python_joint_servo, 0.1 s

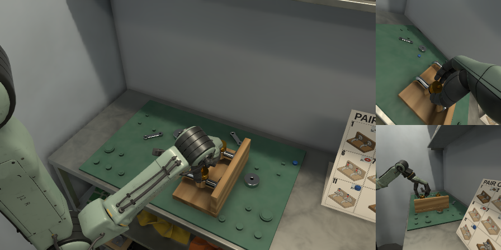R joints 24 -3 122 26 -91 -40, 492 -66 116, 1 0 -100, 92 39 1, 41, tips 20 26 149, 30 86 150, 8 86 150, -13 48 80. Torso joints 755. Base. Camera 7 -443 841, 56 49 -66, 64 -77 -3
arm.servo_j([0.411, -0.056, 2.137, 0.457, -1.592, -0.693])
arm.gripper.move(0.041)
arm.move_thumb(0.020, 0.026, 0.149)
arm.move_index(0.030, 0.086, 0.150)
arm.move_middle(0.008, 0.086, 0.150)
arm.move_ring(-0.013, 0.048, 0.080)
torso.move(0.755)
base.move(0.000, 0.000, 0.000)

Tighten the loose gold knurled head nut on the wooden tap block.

arm.servo_j([0.458, 0.049, 2.022, 0.619, -1.773, -1.000])
arm.gripper.move(0.040)
arm.move_thumb(0.019, 0.026, 0.149)
arm.move_ring(-0.013, 0.048, 0.079)
